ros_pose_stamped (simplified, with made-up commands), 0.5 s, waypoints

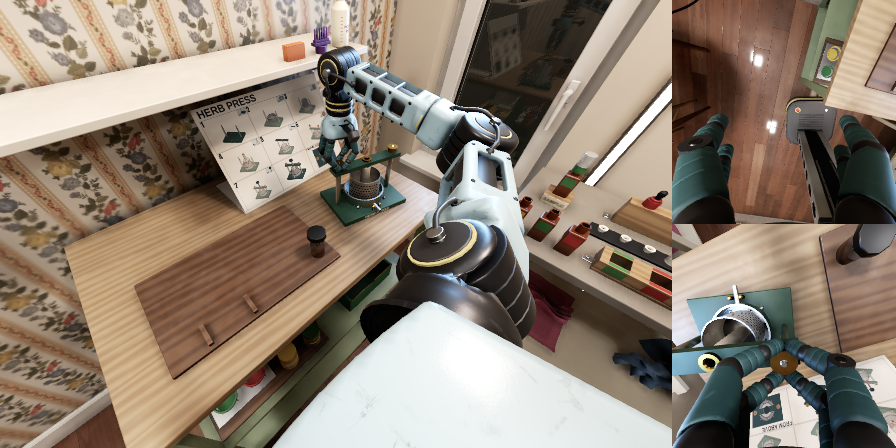R 419 -554 165, 0 0 -100, 54 84 0, 0, tips 19 -7 130, 19 8 130, -19 8 130, -19 -7 129. L 387 239 246, 0 0 -100, 0 -100 0, 112, tips 19 66 131, 19 -66 131, -19 -66 131, -19 66 131. Base. Head -56 47. Camera 99 -68 550, 38 -57 -73, -83 -56 0
right_pose: {position: {x: 0.4194, y: -0.5544, z: 0.1652}, orientation: {x: 0.279, y: 0.960, z: -0.001, w: 0.000}}
right_gripper: {position: 0.0000}
right_thumb: {thumb_x: 0.0192, thumb_y: -0.0075, thumb_z: 0.1301}
right_index: {index_x: 0.0186, index_y: 0.0084, index_z: 0.1300}
right_middle: {middle_x: -0.0186, middle_y: 0.0077, middle_z: 0.1300}
right_ring: {ring_x: -0.0186, ring_y: -0.0067, ring_z: 0.1294}
left_pose: {position: {x: 0.3870, y: 0.2393, z: 0.2457}, orientation: {x: -1.000, y: 0.000, z: 0.001, w: 0.001}}
left_gripper: {position: 0.1117}
left_thumb: {thumb_x: 0.0186, thumb_y: 0.0661, thumb_z: 0.1310}
left_index: {index_x: 0.0186, index_y: -0.0661, index_z: 0.1310}
left_middle: {middle_x: -0.0186, middle_y: -0.0661, middle_z: 0.1310}
left_ring: {ring_x: -0.0186, ring_y: 0.0661, ring_z: 0.1310}
base: {forward: 0.0000, left: 0.0000, turn_left: 0.000}
head: {pan: -0.975, tilt: 0.812}

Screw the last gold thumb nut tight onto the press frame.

right_pose: {position: {x: 0.4186, y: -0.5542, z: 0.1663}, orientation: {x: 0.649, y: 0.761, z: 0.003, w: 0.000}}
right_gripper: {position: 0.0157}
right_thumb: {thumb_x: 0.0181, thumb_y: -0.0171, thumb_z: 0.1312}
right_index: {index_x: 0.0186, index_y: 0.0170, index_z: 0.1310}
right_middle: {middle_x: -0.0186, middle_y: 0.0167, middle_z: 0.1310}
right_ring: {ring_x: -0.0186, ring_y: -0.0175, ring_z: 0.1306}
left_pose: {position: {x: 0.3867, y: 0.2394, z: 0.2458}, orientation: {x: -1.000, y: 0.000, z: 0.001, w: 0.001}}
base: {forward: -0.0002, left: 0.0003, turn_left: 0.000}
